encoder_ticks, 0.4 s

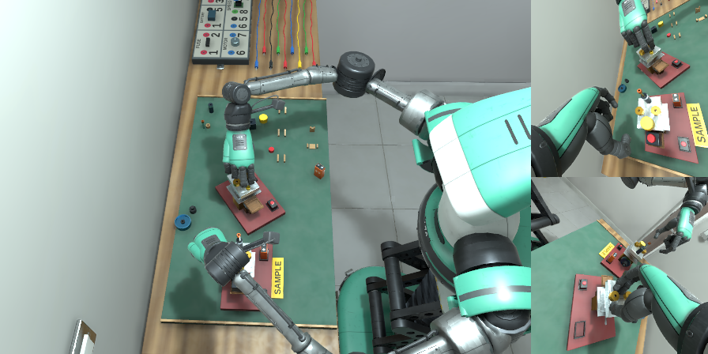R joints 100 46 -81 74 122 -84 -66, 556 -181 144, 1 1 -100, -9 100 1, 23, tips 15 27 125, 24 66 126, 6 66 126, -10 40 66, -21 39 60. L joints 88 29 -54 77 84 -81 -18, 605 76 183, 0 0 -100, -50 87 0, 38, tips 15 -10 114, 15 -83 115, 6 -43 74, -10 -41 66, -22 -39 60. Torso joints 218. Base. Camera 488 522 1157, 2 -57 -82, -100 -2 0
3191,2572,1123,2890,3439,1093,1296,23,15,27,125,24,66,126,6,66,126,-10,40,66,-21,39,60,3049,2383,1429,2920,3006,1124,1840,38,15,-10,114,15,-83,115,6,-43,74,-10,-41,66,-22,-39,60,218,0,0,2048

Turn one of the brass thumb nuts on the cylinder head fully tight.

3186,2544,1133,2858,3451,1016,1215,23,15,27,124,24,66,126,6,65,125,-10,40,66,-21,39,60,3049,2382,1429,2918,3006,1124,1839,38,15,-10,114,15,-82,115,6,-44,74,-10,-41,66,-21,-39,60,218,0,0,2048
